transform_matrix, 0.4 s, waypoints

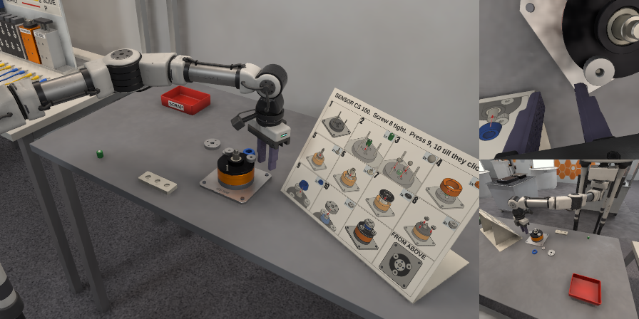R 697 -483 83, -1 0 -100, 35 94 0, 32. Base. Camera -76 -910 693, 69 45 -57, 55 -83 0
matrix: -0.936 0.352 -0.005 0.697 0.352 0.936 0.002 -0.483 0.006 0.000 -1.000 0.083; gripper: 0.032
base: 0.000 0.000 0.000

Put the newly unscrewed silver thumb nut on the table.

matrix: -0.811 0.585 -0.005 0.707 0.585 0.811 -0.001 -0.450 0.003 -0.003 -1.000 0.086
